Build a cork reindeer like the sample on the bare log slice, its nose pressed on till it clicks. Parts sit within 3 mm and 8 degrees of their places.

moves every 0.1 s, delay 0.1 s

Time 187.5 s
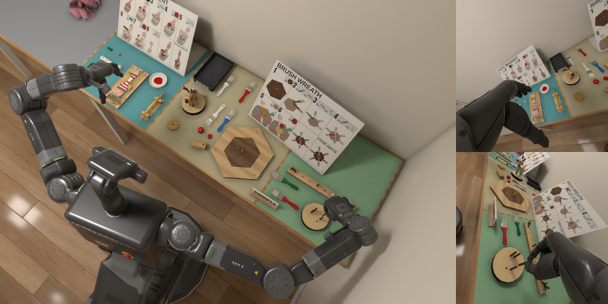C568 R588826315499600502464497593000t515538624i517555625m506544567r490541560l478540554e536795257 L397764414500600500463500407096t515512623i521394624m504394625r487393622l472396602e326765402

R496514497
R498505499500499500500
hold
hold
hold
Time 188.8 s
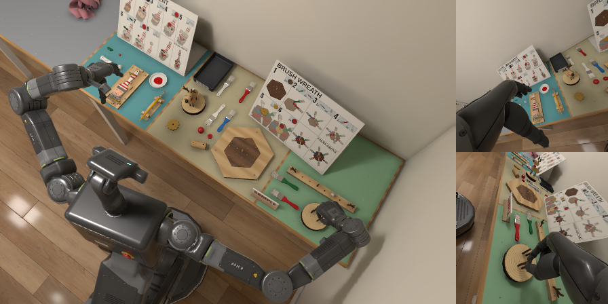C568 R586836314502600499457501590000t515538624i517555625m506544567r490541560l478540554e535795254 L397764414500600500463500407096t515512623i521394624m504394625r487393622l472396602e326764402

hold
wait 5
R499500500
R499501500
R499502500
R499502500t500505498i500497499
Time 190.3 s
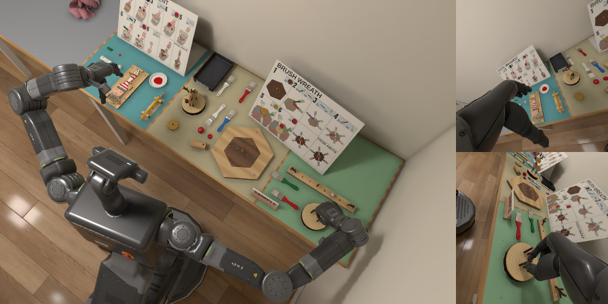C568 R586838314502600499457502590000t515539624i516556625m506544567r490541560l478540554e535796254 L397764414500600500463500407096t515512623i521394624m504394625r487393622l472396602e326764402

hold
hold
hold
R499502500
R499504500
R499506499
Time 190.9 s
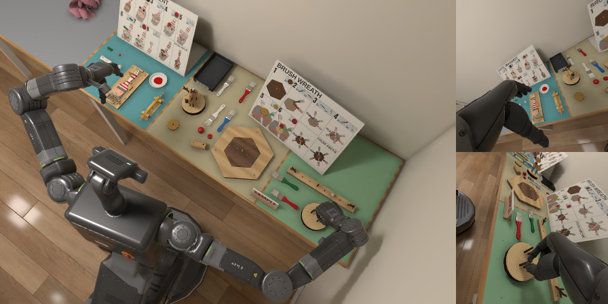C568 R586839314502600499457502590000t515539624i516556625m506544567r490541560l478540554e535796254 L397764414500600500463500407096t515512623i521394624m504394625r487393622l472396602e326764402

R499504500
R499502500
hold
hold
hold
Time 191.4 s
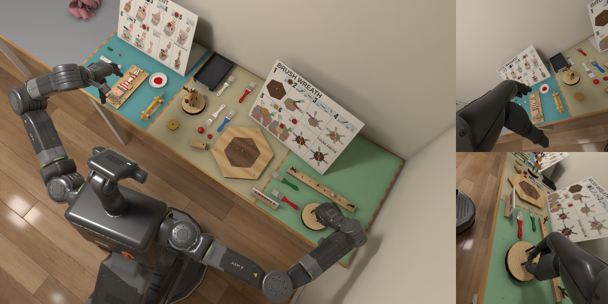C568 R586841314502600499457502590000t515539624i516556625m506544567r490541560l478540554e535796253 L397764414500600500463500407096t515512623i521394624m504394625r487393622l472396602e326764402

Rt500502500i500498500
Rt500501500i500499500
Rt500499500i500501500
Rt500498500i500502500
Rt500498500i500503500
Rt500497500
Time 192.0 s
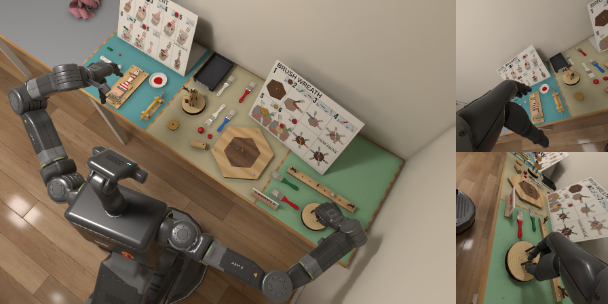C568 R586841314502600499457502590000t514537624i516557626m506544567r490541560l478540554e535796253 L397764414500600500463500407096t515512623i521394624m504394625r487393622l472396602e326764402

Rt500491500i499508500m500500502r500500502l500500502
Rt501486500i499514500m500499504
Rt500486500i499514500r500500502
Rt500491500m500499503r500500502l500500502
Rm500500502r500500502
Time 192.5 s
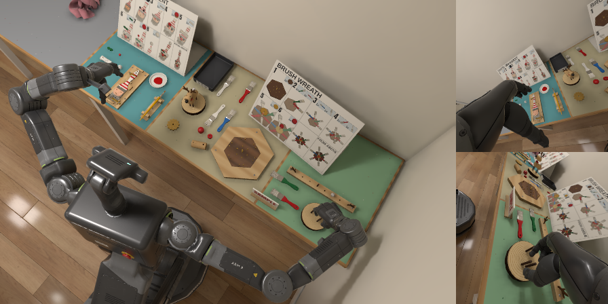C568 R586841314502600499457502590018t515523624i515571626m506543571r490541562l478540556e535796253 L397764414500600500463500407096t515512623i521394624m504394625r487393622l472396602e326764402

Rm500501503r500500502
Ri500501500r500500502l501500501
Ri500501500
hold
Ri500501500r500499501l500499501
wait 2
R499493500
R498483500l501500500
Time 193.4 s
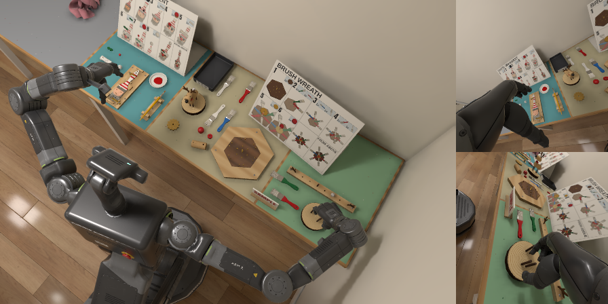C568 R586841314502600499457502590025t515519624i515575625m506544574r490540566l478539559e535796253 L397764414500600500463500407096t515512623i521394624m504394625r487393622l472396602e326764402

R490477506500502500500
R476479516499504502500
R464486525499506503500
R457493530500507504500e494506488
R454498531500508504500e493505489
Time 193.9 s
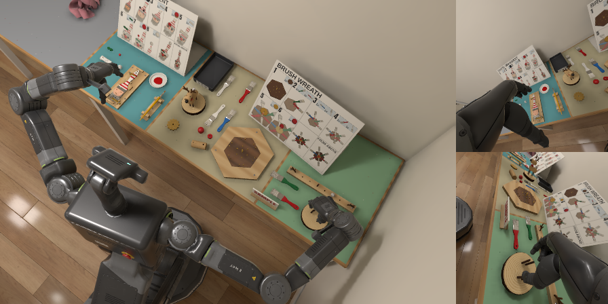C568 R578833320500600498461502592025t515519624i515575625m506544574r490540566l479539559e533795251 L397764414500600500463500407096t515512623i521394624m504394625r487393622l472396602e326764402

R453499533501508505500e495502492
R453500531500507505500e497501495
R453499532500507505500
R454499532500508504500
R454499532500508504500
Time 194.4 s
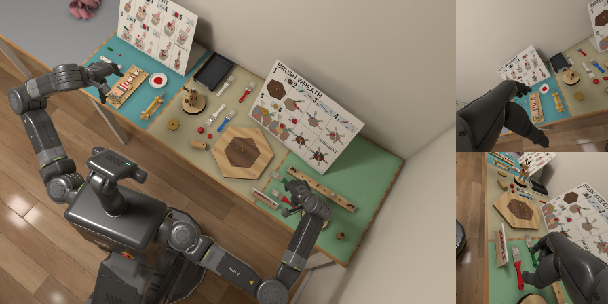C568 R555833336493600498474500596025t515519624i515575625m506544574r490540566l479539559e531797248 L397764414500600500463500407096t515512623i521394624m504394625r487393622l472396602e326764402

R453499532501508504500
R453499532501507505500
R454498531500507505500
R454499531500508504500
R454499532500508504500
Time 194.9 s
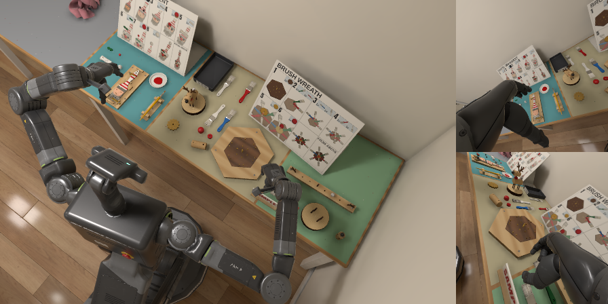C568 R533833351486599499485498599025t515519624i515575625m506544574r490540566l479539559e534795253 L397764414500600500463500407096t515512623i521394624m504394625r487393622l472396602e326764402

R453499532500508504500
R454499531500508505500
R454499531501508505500
R454499531501507504500
R454498531500507504500e510496549
